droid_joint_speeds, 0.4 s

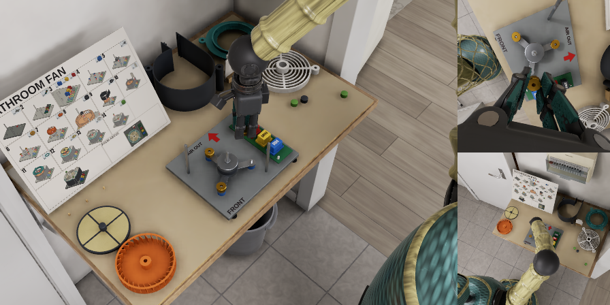R joints 157 25 7 124 -41 -40 -9, 598 -289 1042, 2 0 -100, 63 -78 1, 21. Torso joints 648. Base. Camera 242 423 2008, 29 -52 -80, -87 -49 0

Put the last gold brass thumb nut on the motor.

[-0.20, -0.05, -0.14, 0.13, -0.21, 0.38, -0.01, 1.00, 0.000, 0.000, 0.000, 0.000]
